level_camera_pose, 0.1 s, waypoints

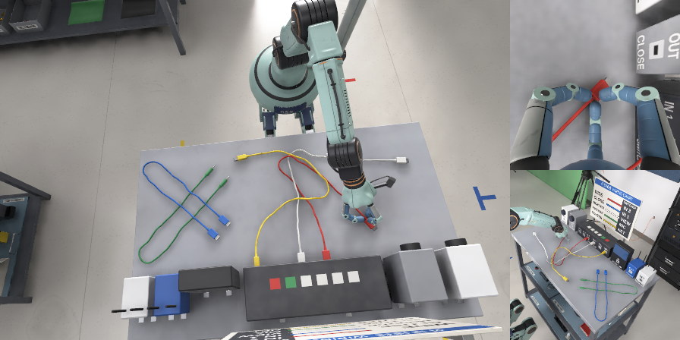R 273 939 225, 36 78 -51, -49 -31 -82, 13, tips 0 -14 133, 13 8 133, -13 8 133. Base. Camera 948, -6 92 39, 100 7 0
R568735306536578449451469418013t500500500i500500500m500500500 B500500500

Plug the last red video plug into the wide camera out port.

R568736306536578449451469418009t500502498i497497497m504497497
